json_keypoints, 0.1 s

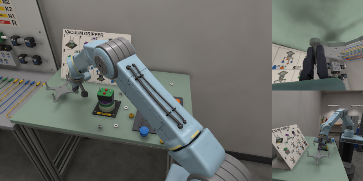R 754 -238 81, 41 -9 -91, 21 98 -1, 7. Base. Camera 149 261 651, 35 -70 -62, -89 -46 2
{"arm": {"points": [704.8, -227.1, 189.6, 751.5, -251.7, 81.0, 757.2, -225.1, 80.8]}, "base": [0.0, 0.0, 0.000]}

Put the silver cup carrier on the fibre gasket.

{"arm": {"points": [701.9, -228.8, 205.2, 750.4, -249.1, 96.9, 754.4, -229.5, 96.9]}}
